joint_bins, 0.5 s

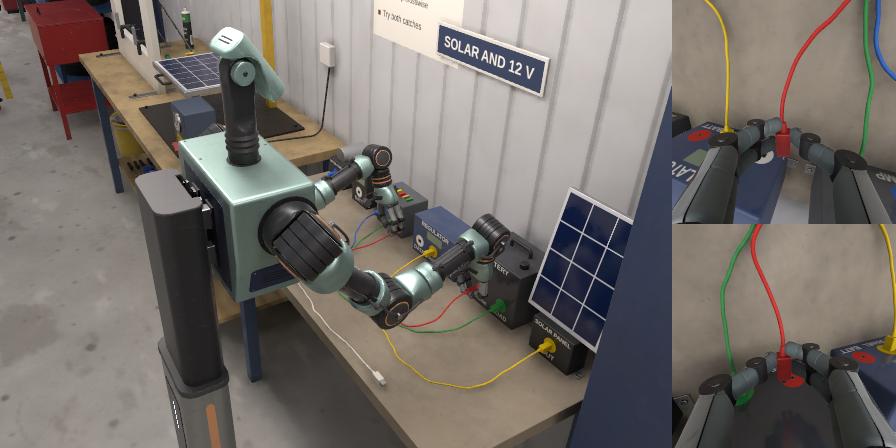R joints 35 -10 72 8 -100 -81, 612 -90 947, 9 29 -95, 2 95 30, 8, tips 0 -14 144, 12 8 145, -12 12 146. L joints 33 11 76 27 -104 -85, 600 258 949, 9 -28 -96, -5 96 -28, 8, tips 0 13 144, 12 -10 146, -12 -13 146. Torso joints 795. Base. Camera -334 -1079 1964, 41 75 -52, 87 -49 -1

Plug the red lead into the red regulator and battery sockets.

132 124 108 127 143 122 0 128 128 128 128 128 128 128 128 128 132 72 123 80 132 129 0 128 128 128 128 128 128 128 128 128 128 128 128 128
